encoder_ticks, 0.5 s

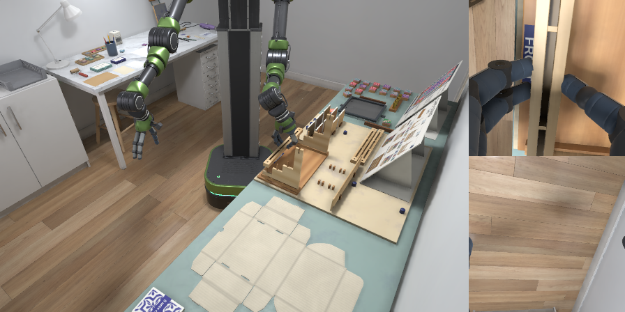R joints 10 53 22 2 -104 3, 691 -326 137, 19 -3 -98, 96 -22 19, 126, tips 0 -75 146, 12 74 147, -12 74 147. L joints -5 21 73 -37 -85 -118, 589 252 110, -18 5 -98, 50 87 -5, 20, tips 0 19 144, 12 -18 146, -12 -18 147. Torso joints 698. Base. Camera 1711 167 914, -78 -10 -61, -10 99 -3
2163,2651,2303,2070,862,2078,126,0,-75,146,12,74,147,-12,74,147,1996,2283,2874,1622,1086,700,20,0,19,144,12,-18,146,-12,-18,147,698,0,0,2048

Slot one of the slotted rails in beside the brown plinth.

2163,2651,2303,2070,862,2078,126,0,-75,146,12,74,147,-12,74,147,2001,2284,2861,1628,1099,704,5,0,-3,134,12,3,137,-12,4,138,698,0,0,2048
